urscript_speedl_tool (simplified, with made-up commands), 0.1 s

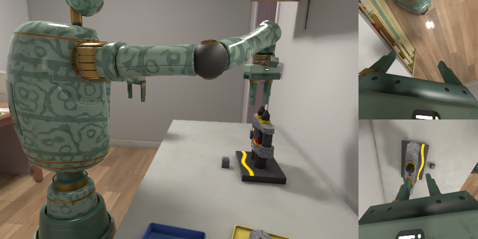R 273 158 841, 0 100 1, -96 0 -27, 39. L -215 238 1283, 0 100 0, -67 0 75, 110. Base. Camera 422, 1 26 96, 100 -2 0

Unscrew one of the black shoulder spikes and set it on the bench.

right: speedl(in_tool([0.030, -0.063, -0.001, 0.00, 0.00, 1.95]), a=5)
right: rq_move(165)
left: speedl(in_tool([0.000, 0.000, 0.000, 0.00, 0.00, 0.00]), a=5)
left: rq_move(0)
set_base([0.000, 0.000, 0.00])
